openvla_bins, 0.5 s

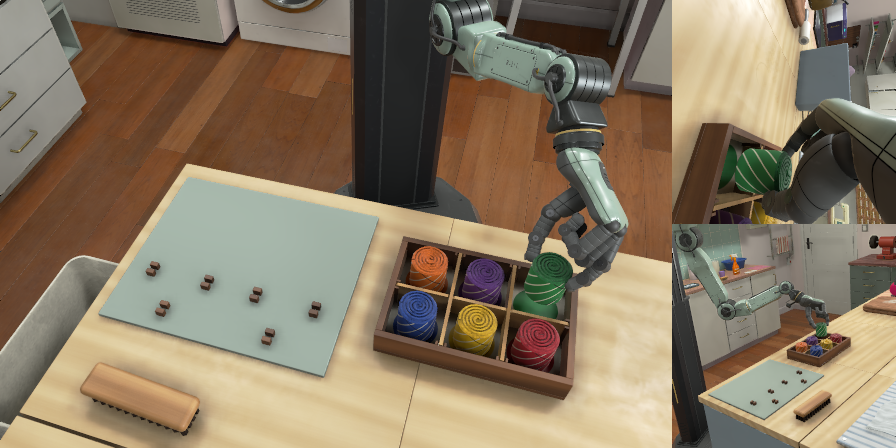R 314 61 840, -49 82 30, 64 57 -51, 32, tips 20 21 148, 20 89 150, 8 54 75, -14 52 67. Camera 801, -3 -65 -76

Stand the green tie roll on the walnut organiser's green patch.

128 144 146 128 128 128 36 128 128 128 128 128 128 128 128 128 128 128 128
